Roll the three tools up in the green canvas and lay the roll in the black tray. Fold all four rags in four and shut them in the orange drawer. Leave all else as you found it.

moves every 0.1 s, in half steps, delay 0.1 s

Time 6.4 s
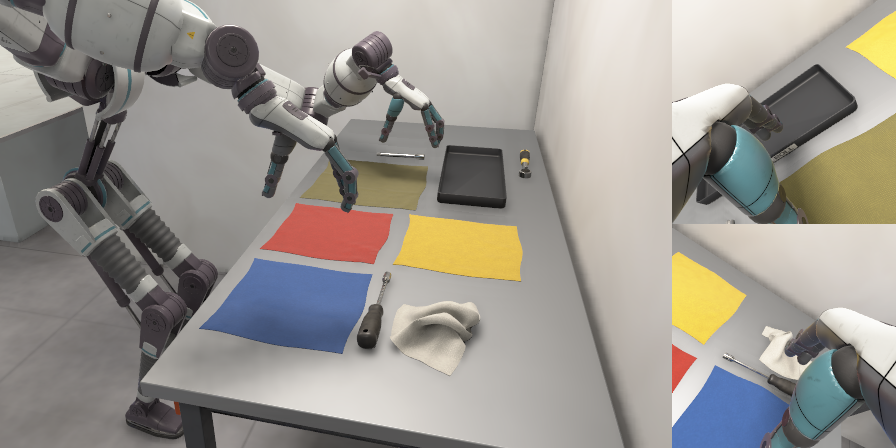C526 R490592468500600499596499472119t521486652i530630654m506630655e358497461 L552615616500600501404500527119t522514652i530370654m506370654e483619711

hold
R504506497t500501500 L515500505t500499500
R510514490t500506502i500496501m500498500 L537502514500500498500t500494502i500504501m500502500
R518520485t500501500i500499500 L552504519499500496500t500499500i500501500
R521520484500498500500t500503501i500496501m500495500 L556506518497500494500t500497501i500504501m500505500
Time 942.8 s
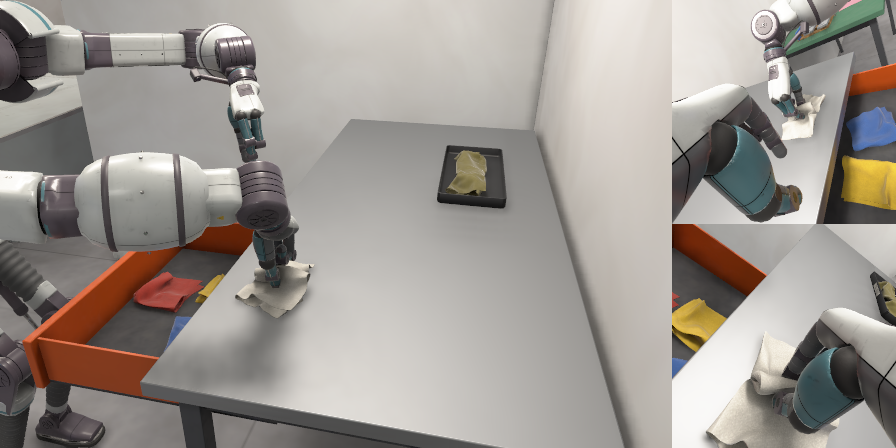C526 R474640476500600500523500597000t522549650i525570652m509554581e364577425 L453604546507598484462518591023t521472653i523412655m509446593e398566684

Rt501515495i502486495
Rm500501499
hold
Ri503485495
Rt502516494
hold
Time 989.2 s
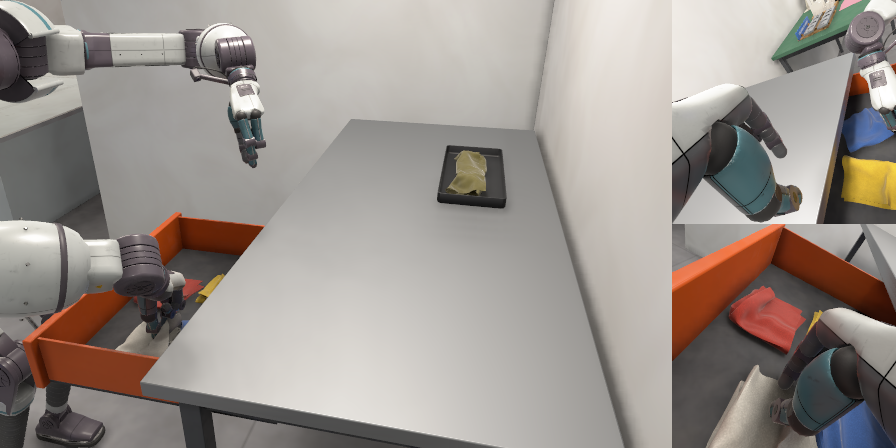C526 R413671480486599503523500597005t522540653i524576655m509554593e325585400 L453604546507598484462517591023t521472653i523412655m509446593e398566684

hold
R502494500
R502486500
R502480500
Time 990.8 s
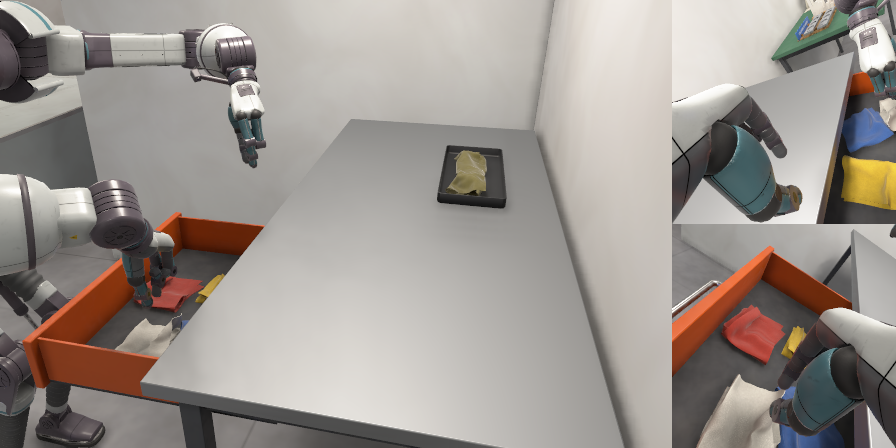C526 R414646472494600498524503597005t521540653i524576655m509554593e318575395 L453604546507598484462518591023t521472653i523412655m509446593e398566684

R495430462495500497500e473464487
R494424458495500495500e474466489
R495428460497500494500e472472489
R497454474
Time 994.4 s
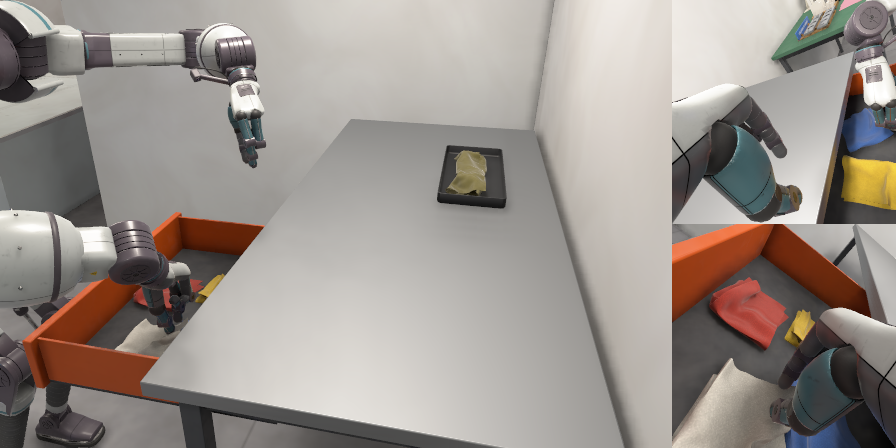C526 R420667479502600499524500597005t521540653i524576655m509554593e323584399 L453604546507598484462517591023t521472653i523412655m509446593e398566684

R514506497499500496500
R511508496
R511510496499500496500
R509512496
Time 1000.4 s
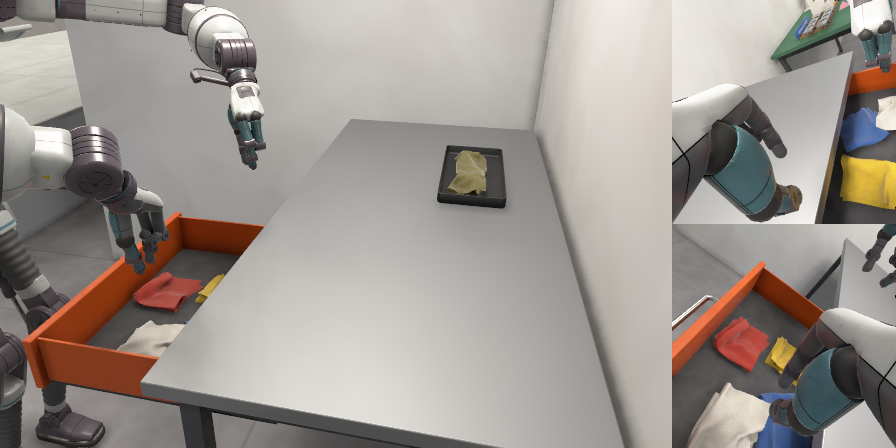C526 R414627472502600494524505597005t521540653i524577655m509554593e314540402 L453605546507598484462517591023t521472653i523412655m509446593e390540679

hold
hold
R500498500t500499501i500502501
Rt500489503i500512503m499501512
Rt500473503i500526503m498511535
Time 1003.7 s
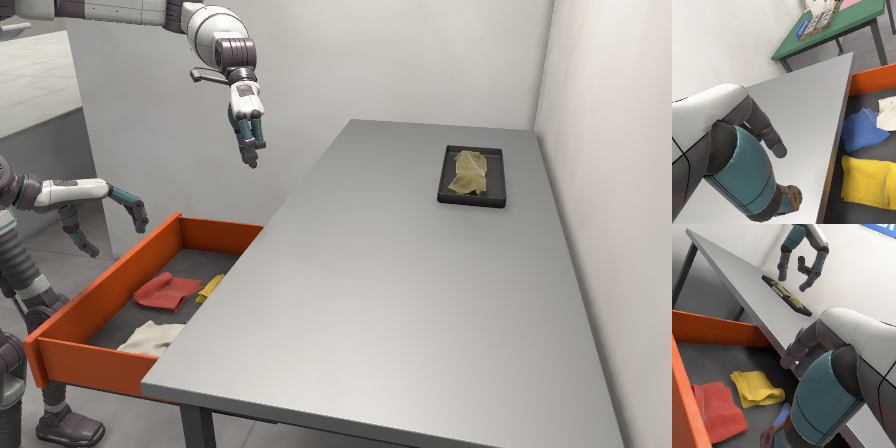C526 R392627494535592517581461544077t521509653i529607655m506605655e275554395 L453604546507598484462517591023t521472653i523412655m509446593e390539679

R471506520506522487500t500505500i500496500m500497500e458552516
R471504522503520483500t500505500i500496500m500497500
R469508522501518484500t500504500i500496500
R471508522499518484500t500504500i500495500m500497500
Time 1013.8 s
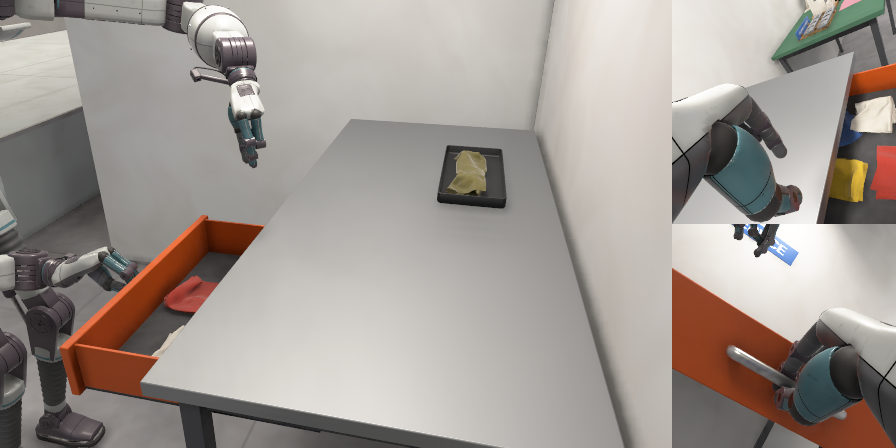C526 R392669509580557482556418487000t522554651i530567652m507562652e257620444 L453604546507598484462517591023t521472653i523412655m509446593e390539679

R526496495
R528496495
R528494495
R527494493
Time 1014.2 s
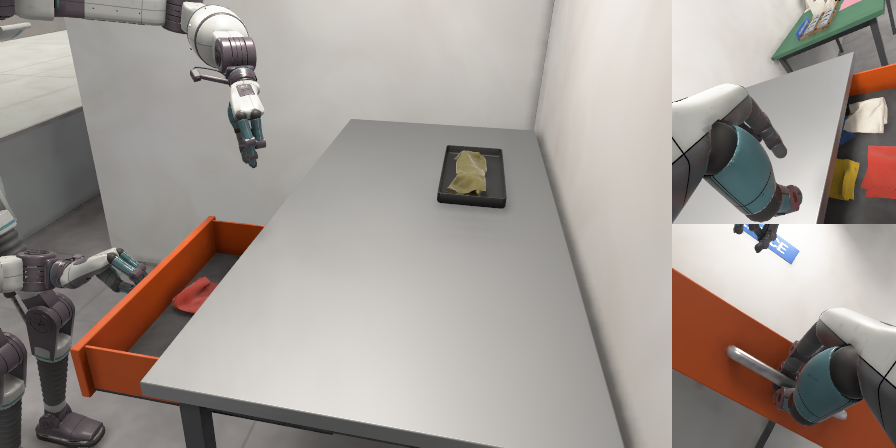C526 R397669507580557482556418487000t522554651i530567652m507562652e260621445 L453604546507598484462517591023t521472653i523412655m509446593e390539679

R527496493
R528496495
R528494495
R528494495
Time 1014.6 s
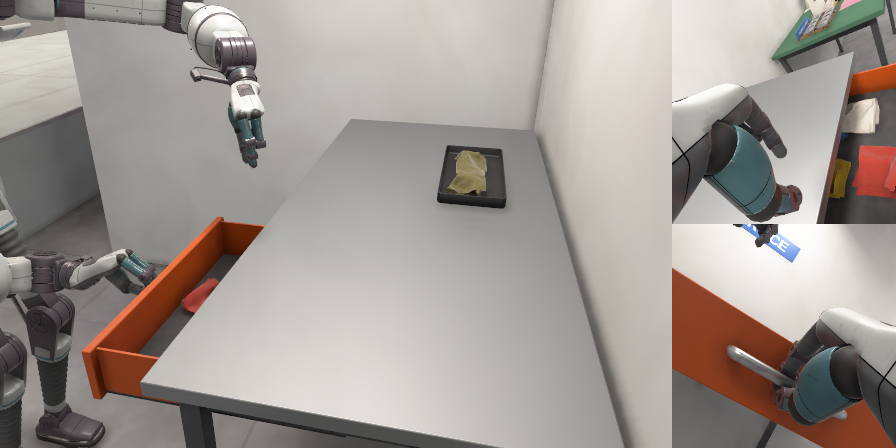C526 R402669506580557482556418487000t522554651i530567652m507562652e263621445 L453604546507598484462517591023t521472653i523412655m509446593e390539679

R528496495
R528496495e522500498
R528496495
R527494493
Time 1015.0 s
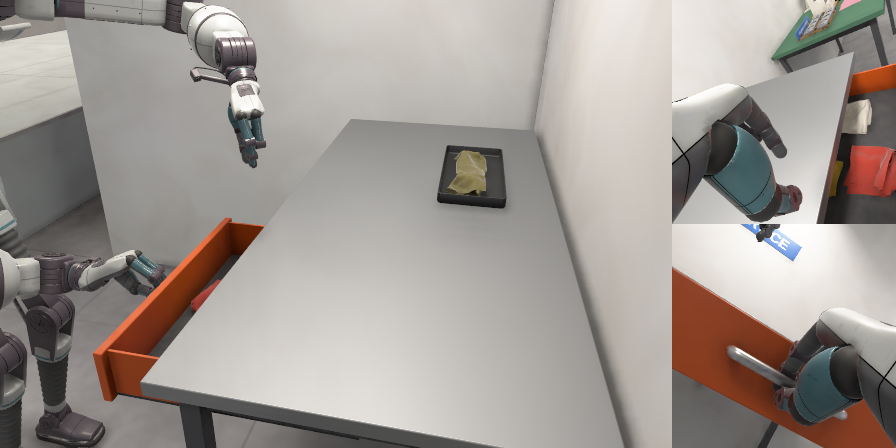C526 R408669505580557482556418487000t522554651i530567652m507562652e267622446 L453604546507598484462517591023t521472653i523412655m509446593e390539679

R527494493
R528496495
R526496495
R526494495
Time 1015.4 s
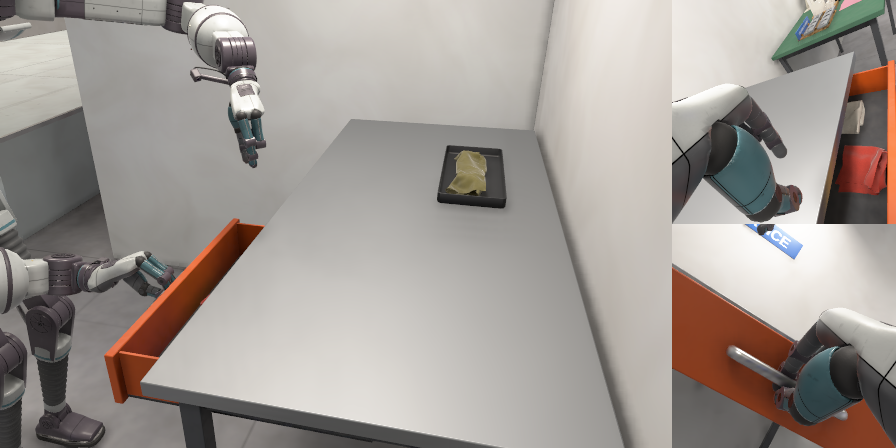C526 R413669504580557482556418487000t522554651i530567652m507562652e271622446 L453604546507598484462517591023t521472653i523412655m509446593e390539679

R528494495
R528496495
R528496495
R526496495
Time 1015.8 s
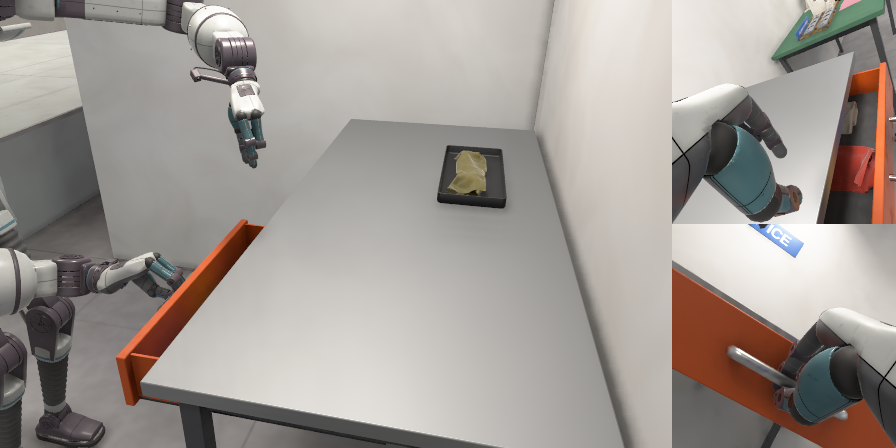C526 R418669502580557482556418487000t521554651i530567652m507562652e274623447 L453604546507598484462517591023t521472653i523412655m509446593e390539679

R527494493
R528494495e522496498
R528496495
R526496495
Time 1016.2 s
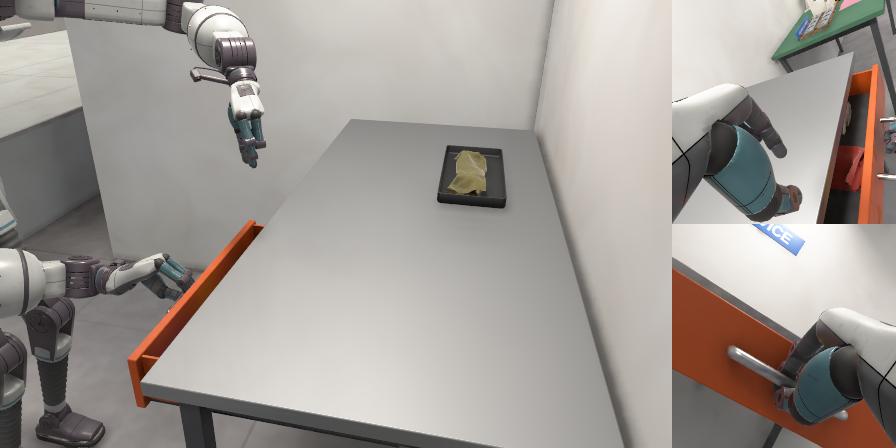C526 R424669501580557482556418487000t522554651i530567652m507562652e278623448 L453604546507598484462517591023t521472653i523412655m509446593e390539679

R524496496
R522496496
R520496496
R518496497
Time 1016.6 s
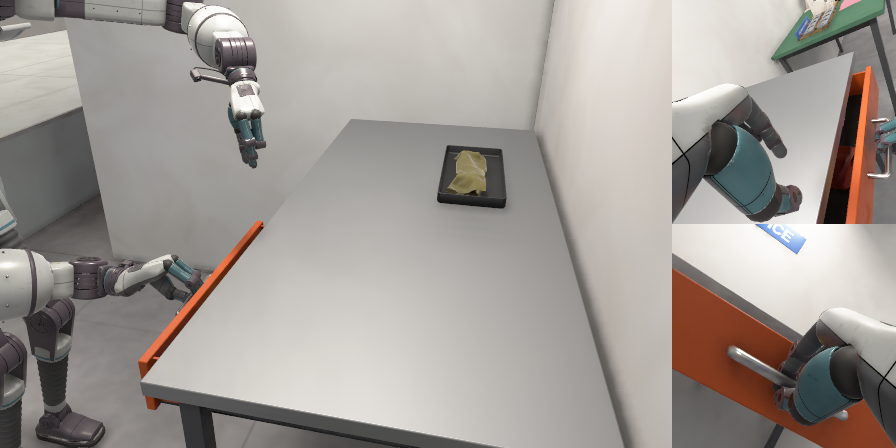C526 R429669500580557482556418487000t521554651i530567652m507562652e281623449 L453604546507598484462517591023t521472653i523412655m509446593e390539679

R516496497
R514496497t500493502i500505502m499503502
R510496498i500502502
R508496499i500501502
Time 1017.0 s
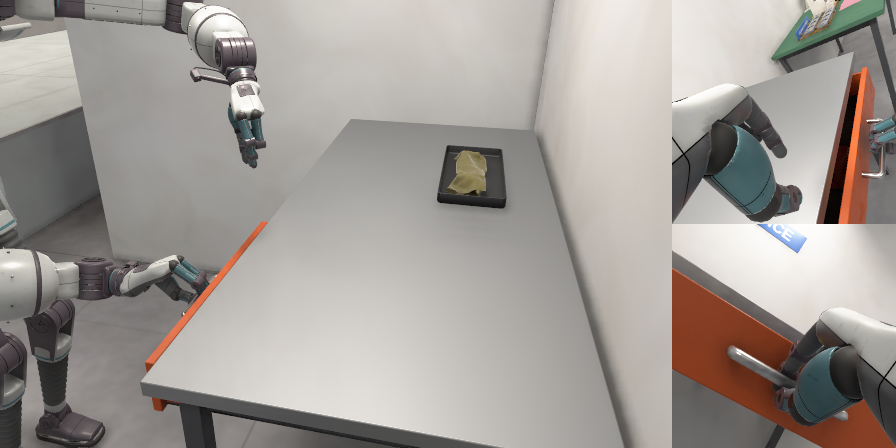C526 R432668499580557482556418487000t521551652i530569653m506563653e283623450 L453604546507598484462517591023t521472653i523412655m509446593e390539679

R504502499t500497501i500498501
R504502499i500496500
Rt500502499i500498499m500499499
Rt502514495i499492496m501495498
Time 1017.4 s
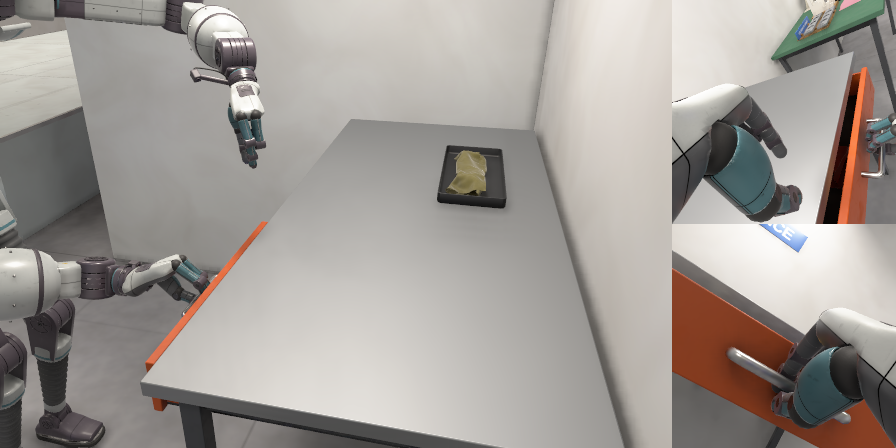C526 R433668499580557482556418487000t521547653i530567655m506564654e284623450 L453604546507598484462517591023t521472653i523412655m509446593e390539679

Rt503524491i499486494m501492497
Rt503526489i499484493m501492496
Rt502518494i500489496m500496498
R504496499t501509497i501495498m500499500
R506496499t501502499i501499500m499502501
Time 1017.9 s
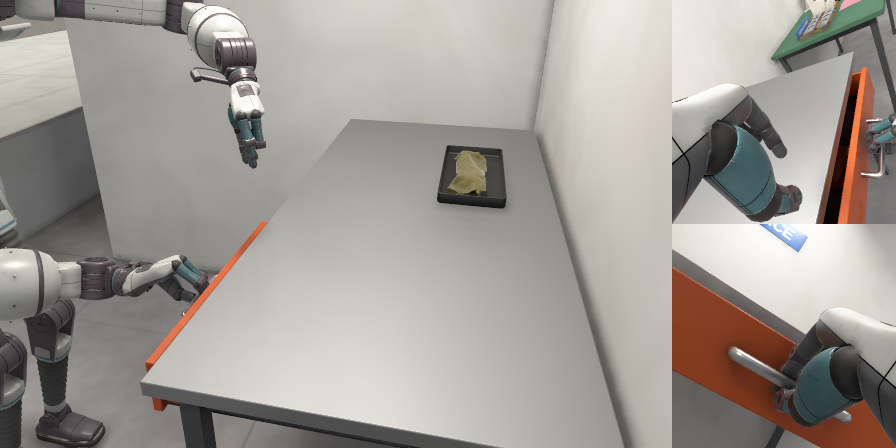C526 R433668499580558482556418487000t521552652i529565653m506560652e284623450 L453604546507598484462517591023t521472653i523412655m509446593e390539679

R510496498t500497500i500503501m500503501
R510498498
hold
Rt501509497i500496498m500498499
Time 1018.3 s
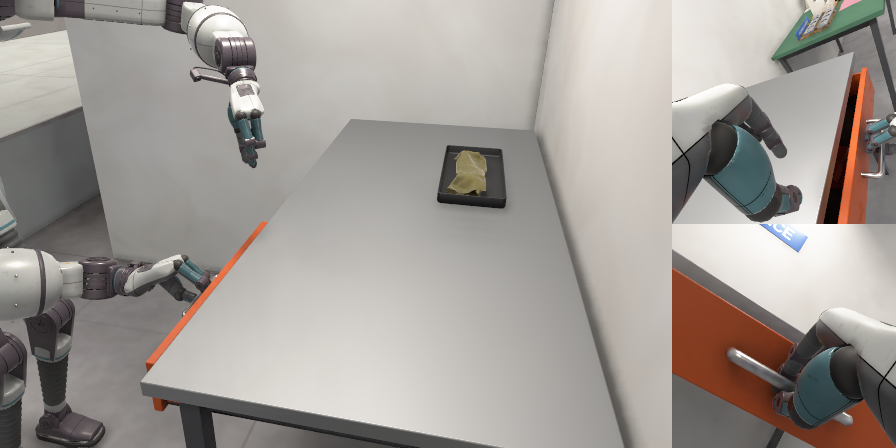C526 R434668499580557482556418487000t521548652i530567654m506562654e285623450 L453604546507598484462517591023t521472653i523412655m509446593e390539679

R500500500t502520493i500488495m500494497
R502500500t503526489i499484493m500492496
R506498499
R510496498i499486494
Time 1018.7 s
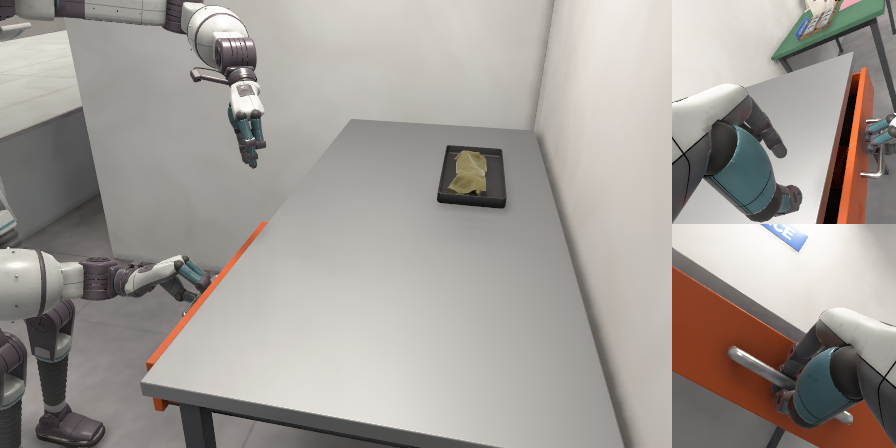C526 R434669499580557482556418487000t521552651i530564653m506560652e285623450 L453604546507598484462517591023t521472653i523412655m509446593e390539679

R511496496t504524491
R513496496
R515496495t504524490
R518494497t504522490i499487494
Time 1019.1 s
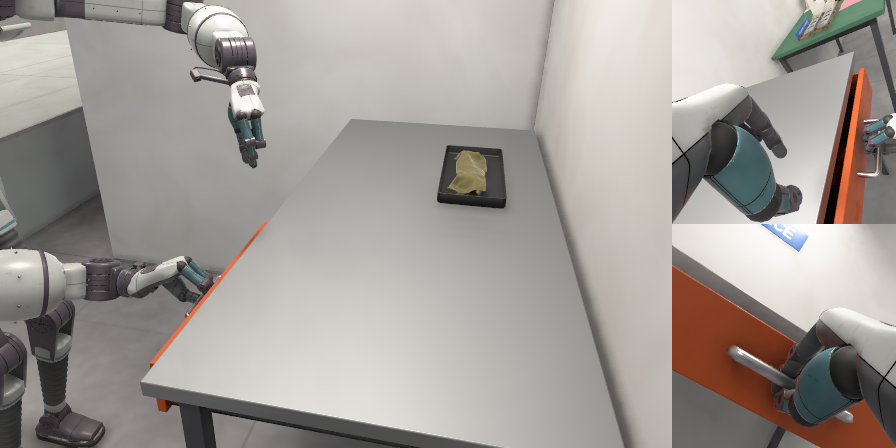C526 R436669498580557482556418487000t520552651i530564653m505559652e286623451 L453604546507598484462517591023t521472653i523412655m509446593e390539679

R516494497t503515494i499491497m501497499
R516496497t501508496i500496498m501500500
R516496497t501501499i500501500m500502501
R514496497t500498500i500504501m500503501
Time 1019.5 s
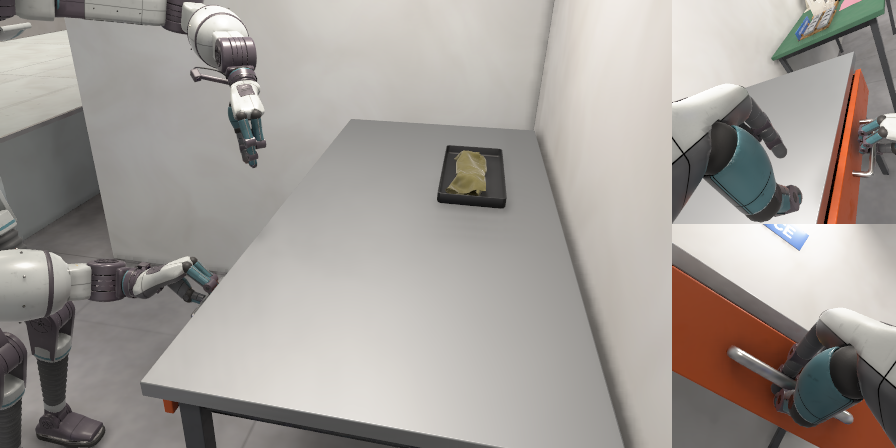C526 R439669498580557481556418487000t521551652i530564653m506560653e289623452 L453604546507598484462517591023t521472653i523412655m509446593e390539679

R512498498i500503501
R512500498m500501501
R512500498t501509498i500496499m500498500
R512500498t503519493i499489495m500495497
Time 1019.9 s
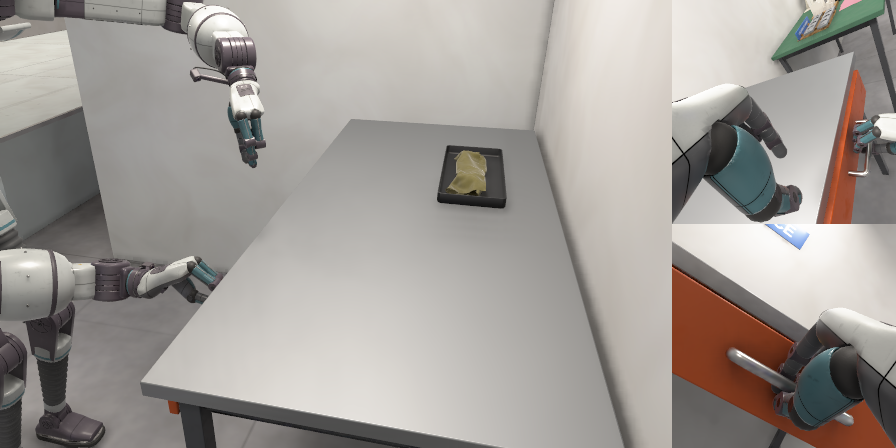C526 R441668497580557481556418487000t521549652i530566654m506562654e290623452 L453604546507598484462517591023t521472653i523412655m509446593e390539679

R510500498t504526489i499484493m501492496
R508498499m501493496
R506496499t504524490
R506496499
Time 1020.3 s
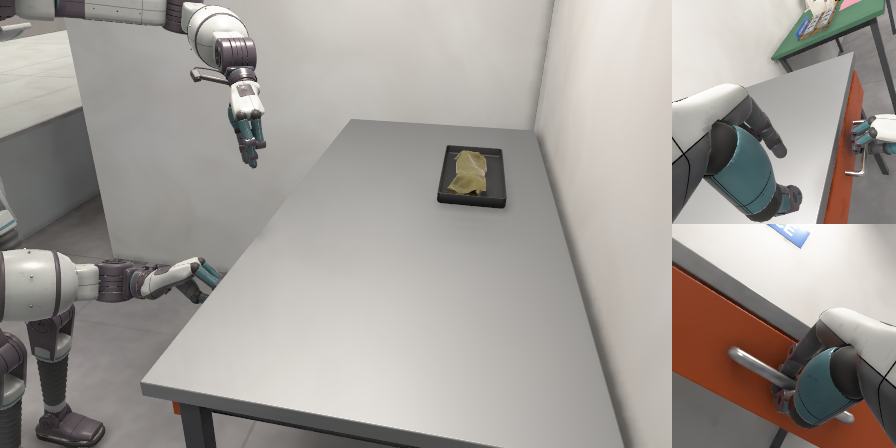C526 R443669497580557482556418486000t521552651i531563653m506560653e292623453 L453604546507598484462517591023t521472653i523412655m509446593e390539679

R506496499t504524490i498487494
hold
R504496499t504522491i498488495m500495497
Rt503515494i499493497m500497498
Rt502508497i500497499m500500499
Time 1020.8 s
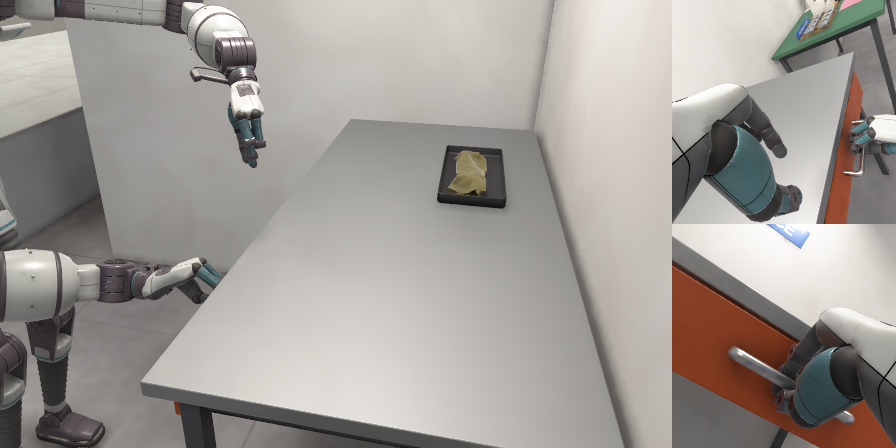C526 R444669497580557482556418487000t520552651i530563653m506560653e292623453 L453604546507598484462517591023t521472653i523412655m509446593e390539679

Rt501501499i501502500m500502501
Rt500498500i501504501m500503501
Rm500502501
Rt501508498i499497499m500499500
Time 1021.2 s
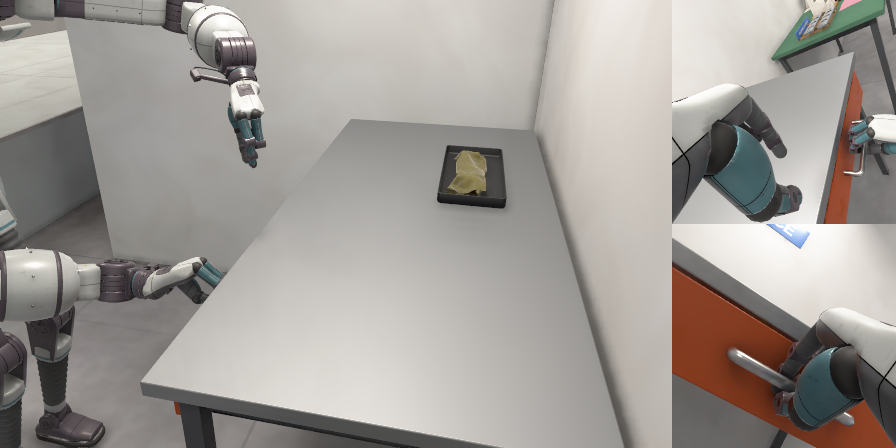C526 R444668497580557481556418487000t520549651i531565653m506561653e292623453 L453604546507598484462517591023t521472653i523412655m509446593e390539679

R504500499t503519493i499490496m500496498
R506500499t504526490i499485494m501493497
R508498499i499486494m501494497
hold
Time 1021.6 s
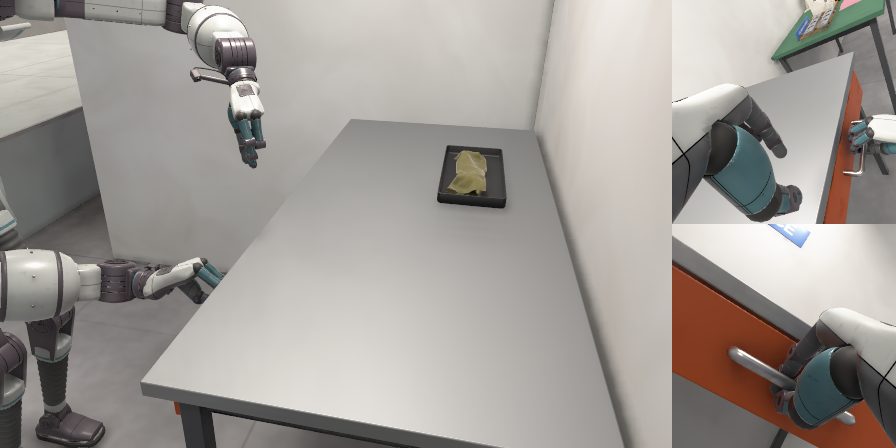C526 R444669496580557482556418487000t521552651i531563653m506559652e292623453 L453604546507598484462517591023t521472653i523412655m509446593e390539679

Rt504524490
Rt504525490i498487494
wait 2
R502496500t503520493i498490496m500498499
R500496500t502508498i499498499m500504500
R498494500t501495501i500508501m500510501
R496496501t501497501i500505501m500509502
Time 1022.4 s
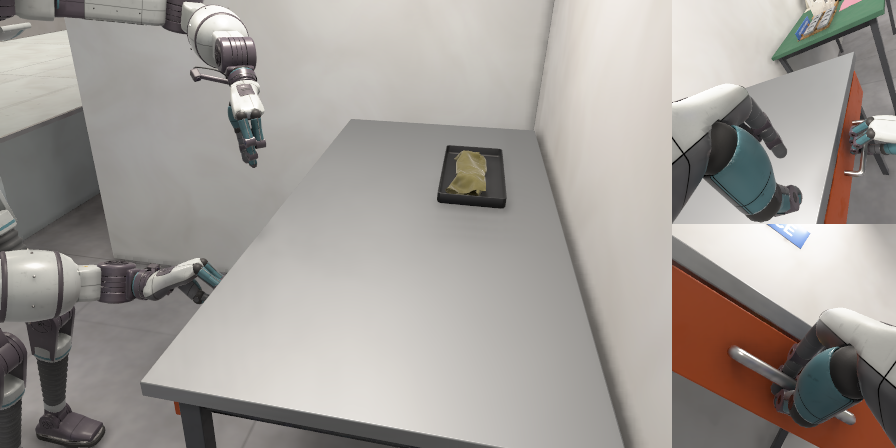C526 R444669497580557481555418487000t520551652i530563653m506560653e292623453 L453604546507598484462517591023t521472653i523412655m509446593e390539679

R494496501t501493501i500506501m500513503
R494500501t500495501m500512503
R496502501t500493501i500506501m500515503
R496502501t500499500i500502500m500511502
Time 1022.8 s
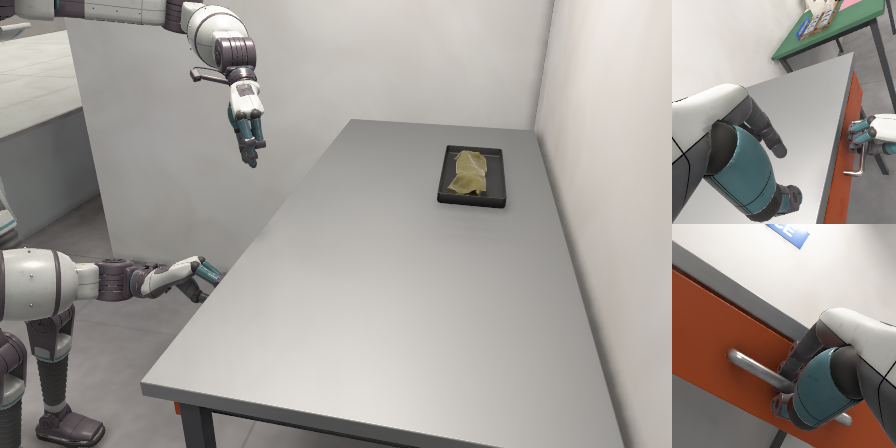C526 R443668497580557481556418486005t521544653i530570654m506569653e291623453 L453604546507598484462517591023t521472653i523412655m509446593e390539679

R496500501t500497500i500504500m500513502
R498500498t500500499i500501500m500509502
R498500498t500496500i500504500m500511502
R498500498t500498500i500502500m500508502
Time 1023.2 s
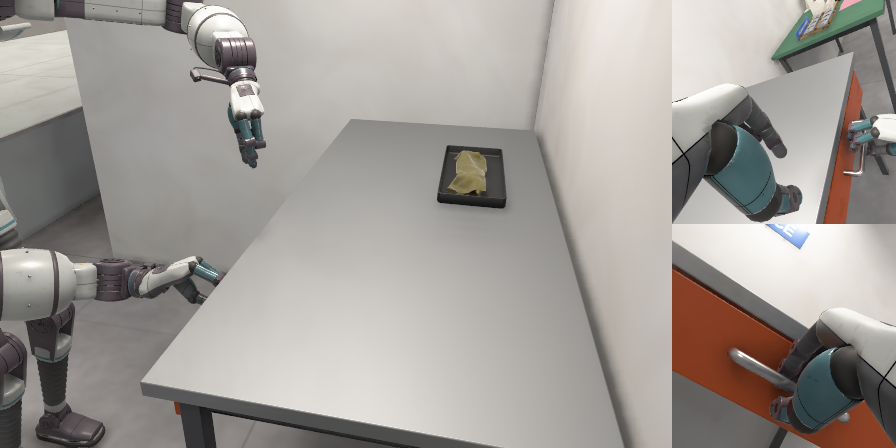C526 R442668497580557481556418486015t521541653i530575655m506578654e290623453 L453604546507598484462517591023t521472653i523412655m509446593e390539679

R496500501t500495500i500505500m500510501
Rt500498500i500502500m499507501
R498500500t500495500i500505500m499508501e503496493
R498500498t500497500i500503500m499505501
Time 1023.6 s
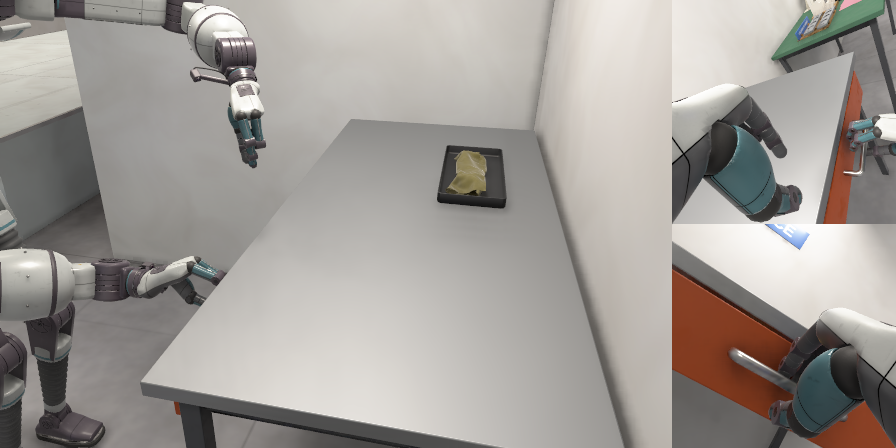C526 R441668497580557481556418486024t521537653i530579655m506585655e290623453 L453604546507598484462517591023t521472653i523412655m509446593e390539679

Rt500494500i500505500m500507500
R500502500t500493500i500507500m500509500
Rt500493500i500507500m500510499
hold
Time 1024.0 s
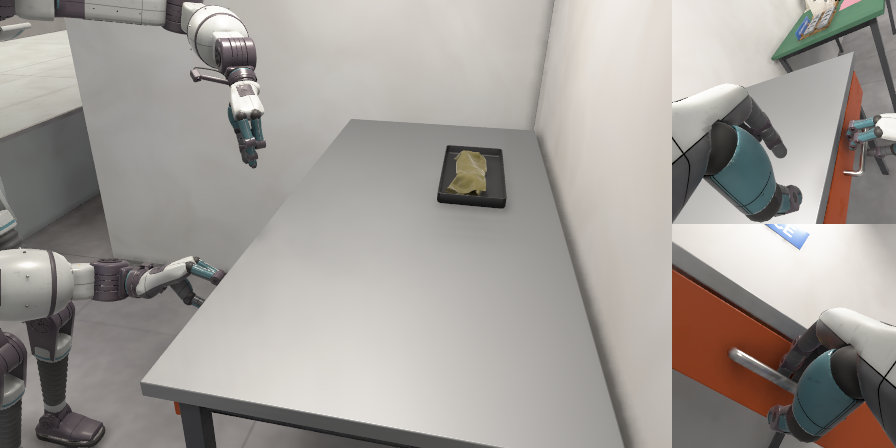C526 R440668497580557481556418486035t521531653i530584655m506589655e290623452 L453604546507598484462517591023t521472653i523412655m509446593e390539679

R502498500
Rm500504501
hold
Rm500502502
R500500500m500502502
R498498500t501499500i500501500m500501501
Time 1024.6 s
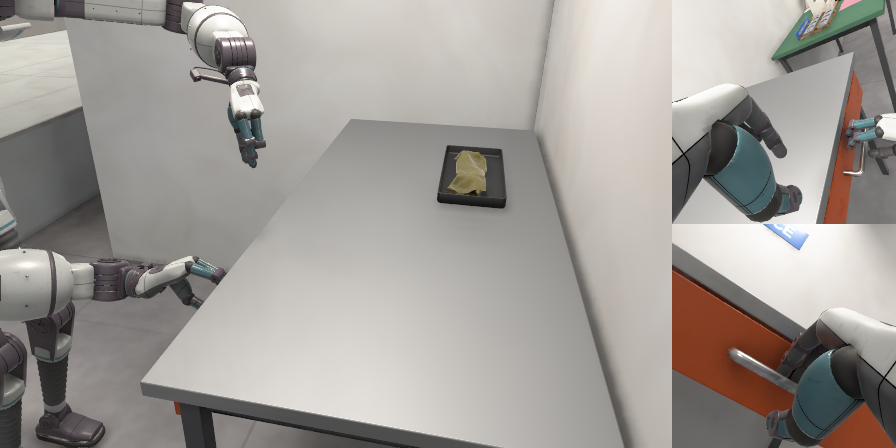C526 R440668498580557481555418486044t521527653i530589655m506593654e290623452 L453604546507598484462517591023t521472653i523412655m509446593e390539679

R492494501m500500501
R486490503
R479486506m500497499
R475482507
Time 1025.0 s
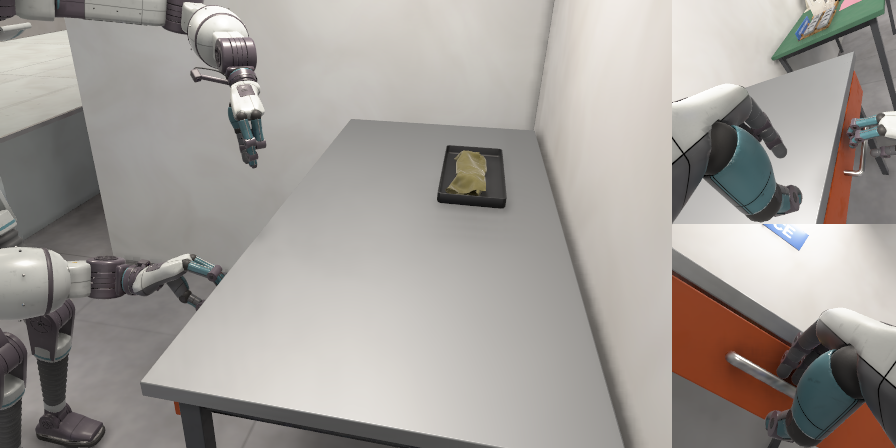C526 R438667498580557481556418486045t522526653i530590655m506593656e288623451 L453604546507598484462517591023t521472653i523412655m509446593e390539679

R472482505
R472480505t500499500i499501500
R473480507
R475480507t500498500i500502500m500501500 Lt500501500i499499500
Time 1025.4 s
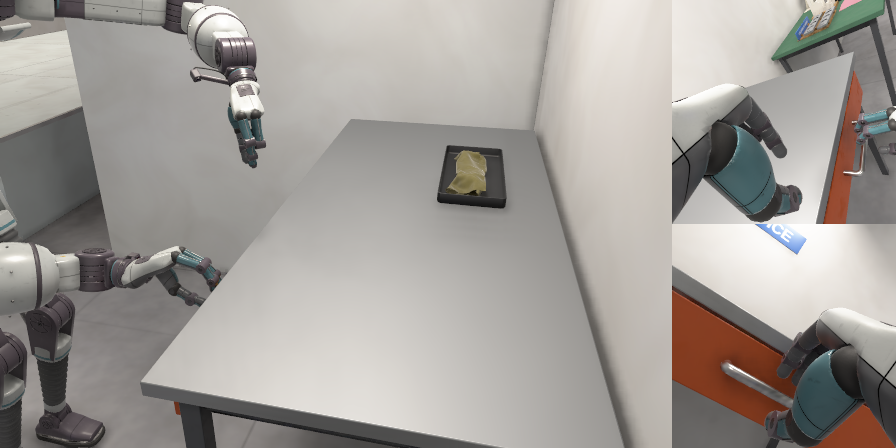C526 R432663499580558482556418486044t522526653i530590655m506591654e284622449 L453604546507598484462517591023t521472653i523412655m509446593e390539679

R474480505t500495500i500505500m500504500 Lt500503500i499497500
R472478503500500502500t500499500i500501500m500501500e483490483 Lt500501500i500499500
R468478502501500504500t500496500i500503500m500503500 L498498502t500504500i499497500
R468474502501500504500t500499500i500501500m500501500 L496498503t500501500i500499500
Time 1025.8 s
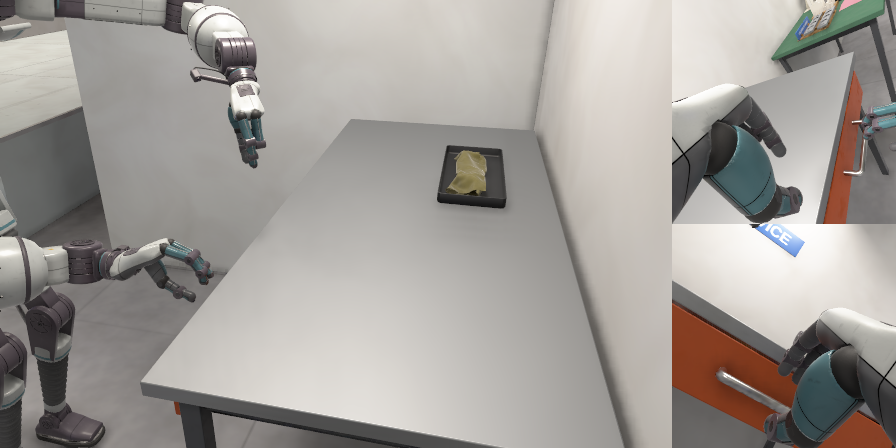C526 R426658500579558482557419486050t521523653i530593655m506593654e279621446 L453604547507598484462517591025t521474653i522410655m509446593e390539679

R464476501501500504500t500495500i500504500m500505500 L495498505t500504500i499496500
R462470501t500499500i500501500m500501500 L493498505t500501500i500499500
R459470497500500502500t500496500i500503500m500503500 L493494507t501504500i500497500
R459470497501500504500t500499500i500501500m500501500e473484472 L491496506t500501500i500499500
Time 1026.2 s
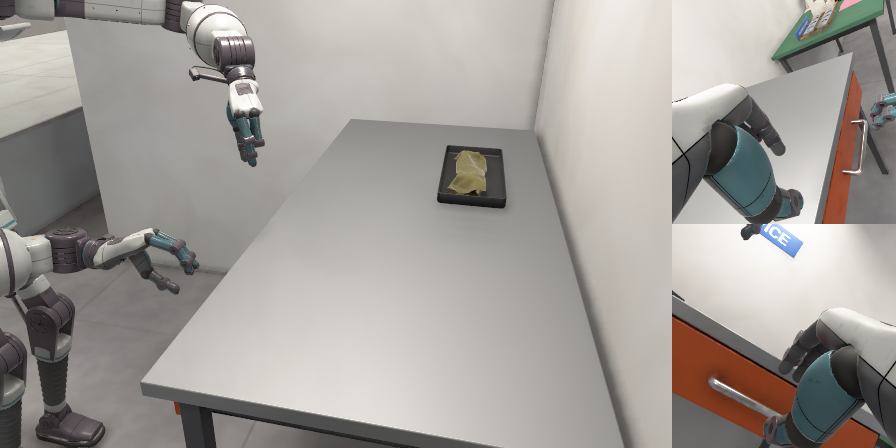C526 R419653500578560482559420486056t521520653i530596655m505597654e274619442 L452604548507598484462517591030t521477653i522407655m509446593e389539680

R459470497501500504500t500496500i500504500m500504500e477482472 L491494508t500504500i499496500
R459472497501500504500t500499500i500501500m500501500 L489496508t500501500i500499500
R461472497501500504500t500496500i500504500m500503500 L490494510t500504500i500497500
R463472497t500499500i500501500m500501500 L488494510t500501500i500500499
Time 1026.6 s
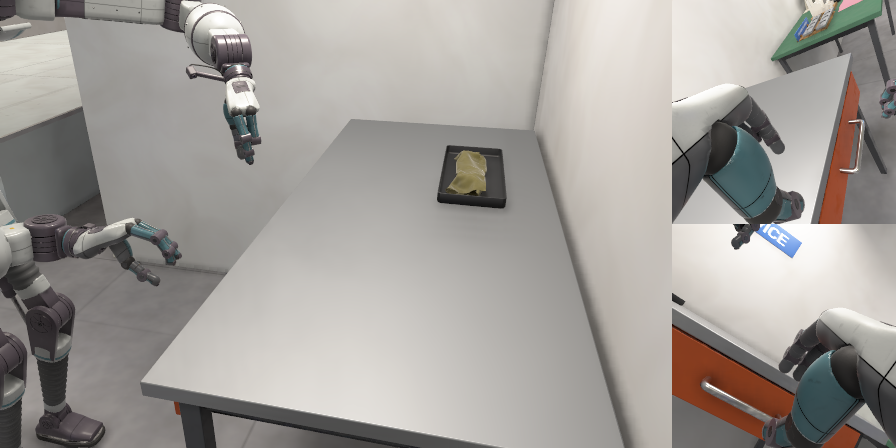C526 R410647500576563482561422485062t521517653i530599655m505599654e268616437 L450603549507598484462517591034t521479653i521404655m509446593e388538682

R465476496501500504500t500496500i500504500m500504500 L488494512t500504501i500497500
R467478498t500499500i500501500m500501500 L486494513t500501500i500499500
R471478499501500504500t500496500i500504500m500504500 L486494513t500503500i500496500
R475482498t500499500i500501500m500501500 L486494513t501500500i500499500
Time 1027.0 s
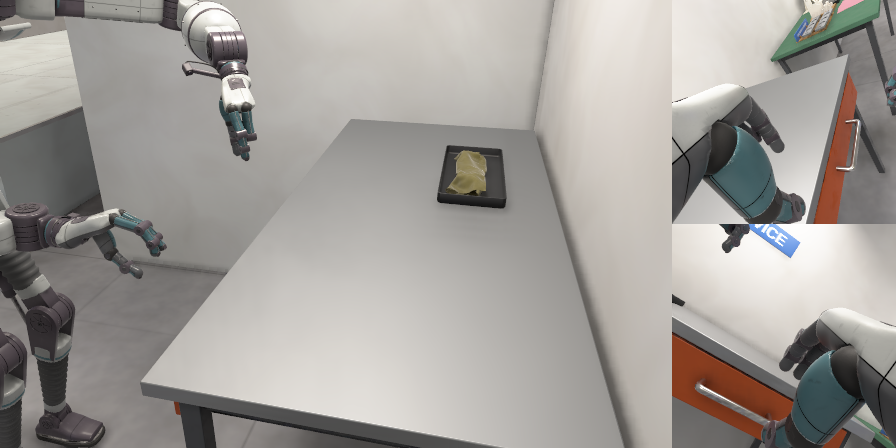C526 R402642499574565483563424485067t521514653i530602655m505602654e263612433 L447601552507598484462518591038t521482653i521402655m509446593e386538685

R482488499501500504500t500496500i500503500m500504500 L486492515t500504500i500496500
R487490498t500494500i500506500m500506500e497488486 L484492513t500501500i500499500
R492492499500500502500t500491500i500509500m500509500 L482492515t500504500i500496500
R494496501t501489500i500511500m500510500 L484494515t500501500i500499500
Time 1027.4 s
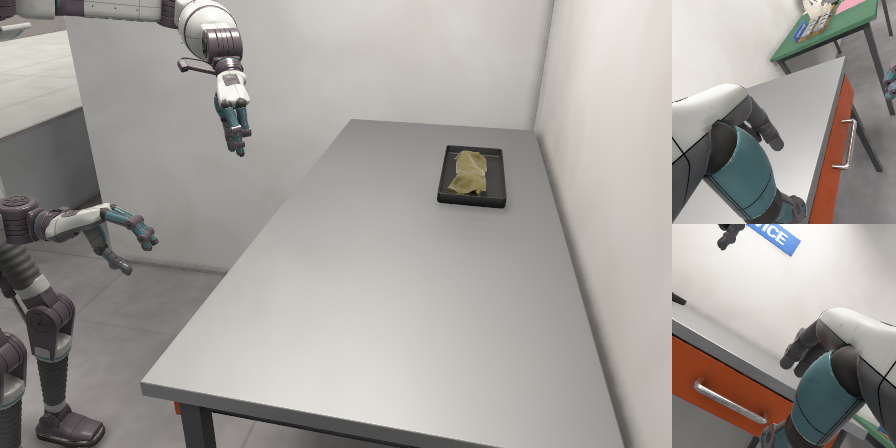C526 R399639499573566483565425485078t521509653i530607655m505608654e260610430 L444600554507598484462518591042t521485653i521399655m509446593e384537688

R494500503t501489500i500511500m501511500 L482494515t500504500i500496500
R496498503t500489500i500511500m501511500 L482492515t500501500i500499500
R498496500t500489500i500509500m500511500 L483490517t500504500i500496500
R498498500t500490499i500509499m500510500 L482492515t500501500i500499500
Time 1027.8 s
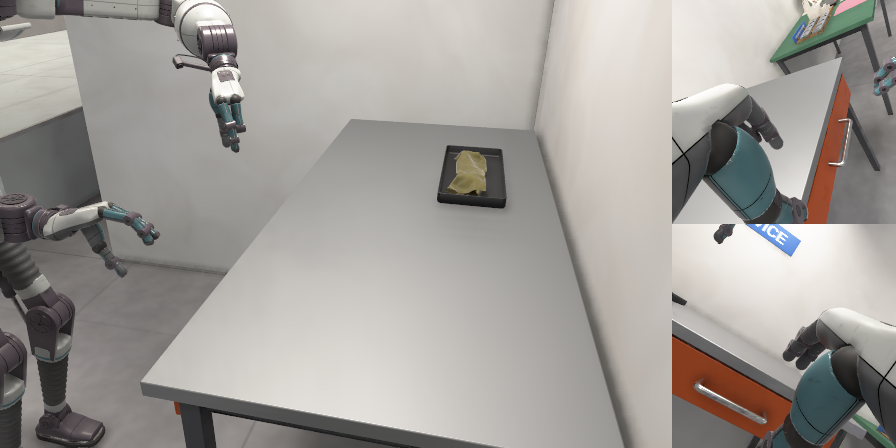C526 R398639499573567484565426485107t521494653i530623655m506622655e260610430 L441598558507598484462518591046t521488653i521396655m509446593e381536692

R498500500m500507500 L482492515t500504500i500496500
R498500500 L484492515t500507500i500494500
L488494510t500510500i500491500
Lt500511500i500490500
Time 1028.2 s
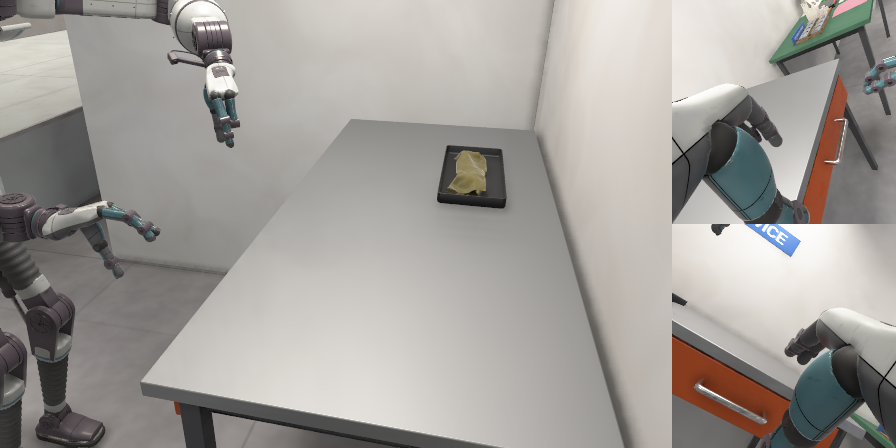C526 R397639499572567483565426485119t521487652i530629654m506630655e260609430 L437597561507598484462518591055t521494653i521390655m509446593e378535695

Lt500511500i500489500
L502500500t500511500i500492500
Lt500510499i500491499
Lt500507498i500493498
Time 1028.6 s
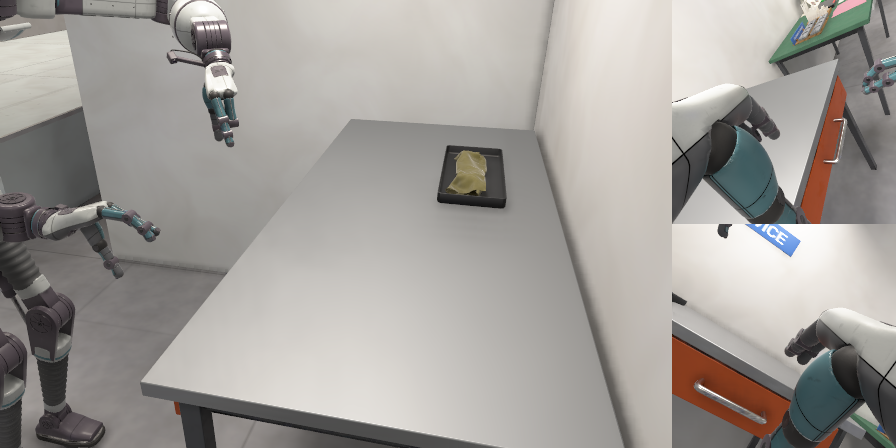C526 R397639499572567483565426485119t522486652i530629654m506630655e260609430 L437597561507598484462517591077t521508653i521377655m509446593e377535696

Lt500504499
L500500502e500492500
hold
hold
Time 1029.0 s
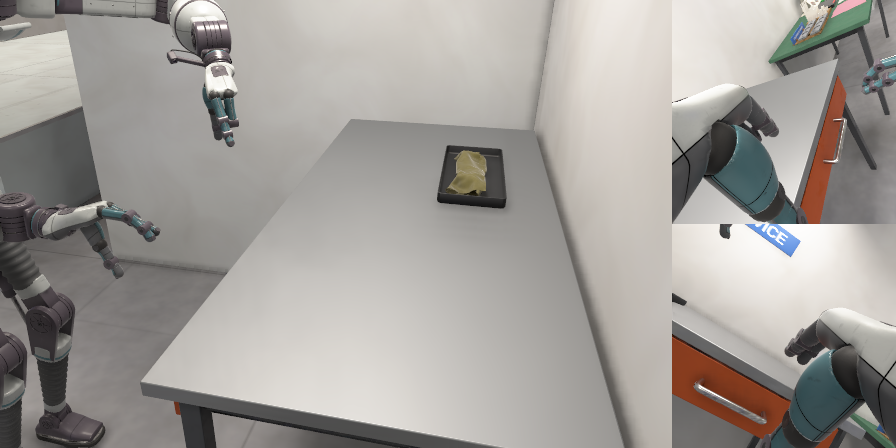C526 R397639499573567483565426485119t522486652i530629654m506630655e260609430 L437597561507598484462517591084t521514652i521373654m509446593e377535696

hold
hold
L500498500
hold
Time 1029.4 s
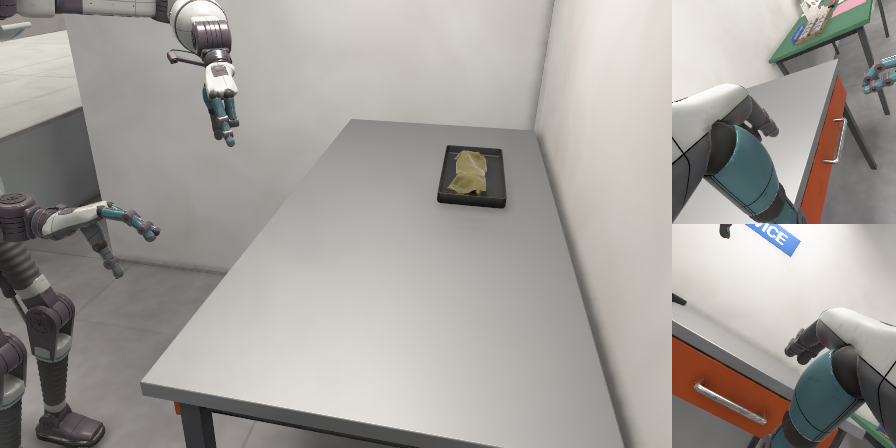C526 R397639499572567483565426485119t522486652i530629654m506630655e260609430 L437597561507598484462517591084t521514652i521373654m509446593e377534696

hold
hold
hold
hold
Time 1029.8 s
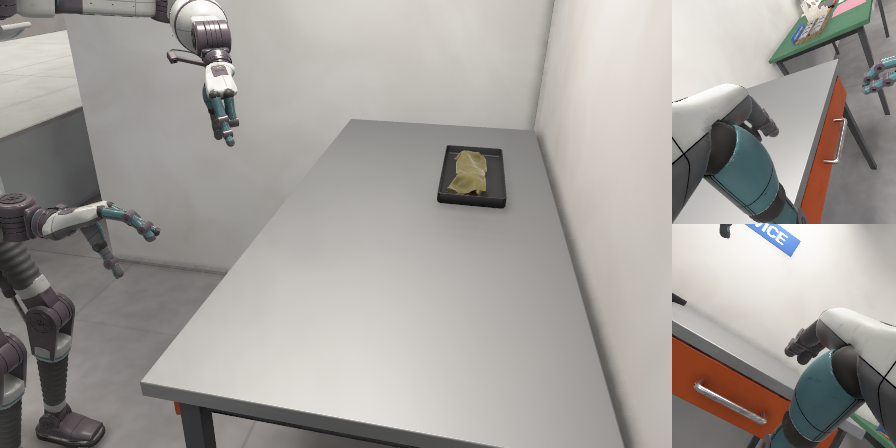C526 R397639499572567483565426485119t522486652i530629654m506630655e260609430 L437597561507598484462517591084t521514652i521373654m509446593e377534696

hold
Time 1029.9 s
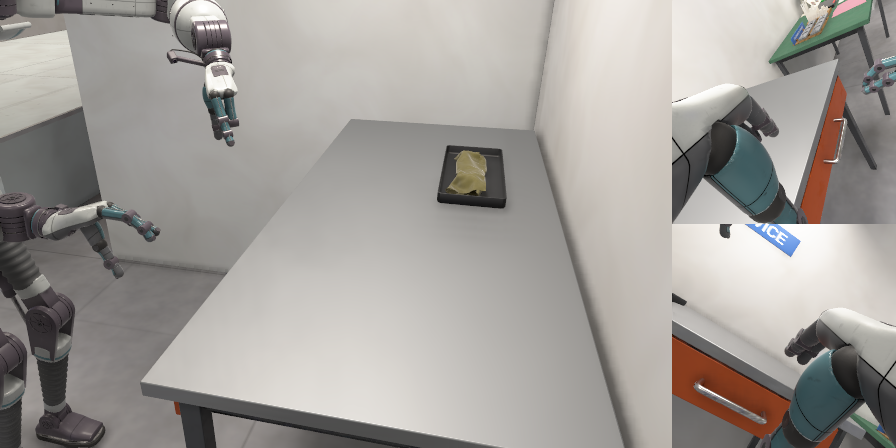C526 R397639499572567483565426485119t522486652i530629654m506630655e260609430 L437597561507598484462517591084t521514652i521373654m509446593e377534696

hold
hold
hold
hold
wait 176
done
